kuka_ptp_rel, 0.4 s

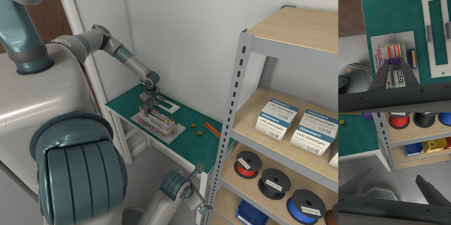R joints -18 9 -17 143 1 -95 20, 372 -161 133, 46 12 -88, 3 -99 -12, 128. L joints 76 63 -119 108 -117 68 -14, 439 477 86, -8 25 -97, 94 34 0, 35. Torso joints 901. Base. Camera 122 -442 883, 34 67 -66, 87 -49 -5

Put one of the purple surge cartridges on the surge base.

R: PTP_REL {A1 0.20, A2 -0.11, A3 -0.11, A4 -0.10, A5 -0.12, A6 -0.18, A7 -0.01}
L: PTP_REL {A1 -0.44, A2 -0.24, A3 0.03, A4 -0.72, A5 -0.01, A6 -0.49, A7 -0.27}
L: GRIP(22.8)
